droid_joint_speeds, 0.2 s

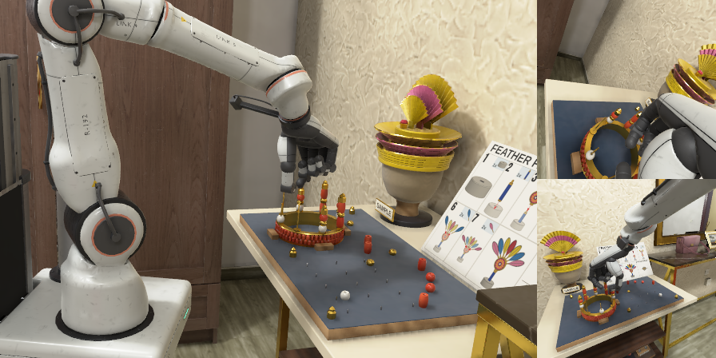R joints -33 -15 126 -136 -46 138, 387 321 142, 3 2 -100, 40 92 3, 12, tips 24 43 155, 25 91 157, 9 62 105, -14 57 94, -31 55 85. Torso joints 367. Camera 378 -963 527, -4 96 -27, 100 6 6

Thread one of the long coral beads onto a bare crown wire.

[0.40, -0.06, 0.15, 0.25, 0.18, -1.19, 0.91, 0.000, 0.000, 0.000, 0.000, 0.000, 0.000, 0.000, 0.000, 0.000, 0.000, 0.000, 0.000, 0.000, 0.000, 0.000, 0.000]
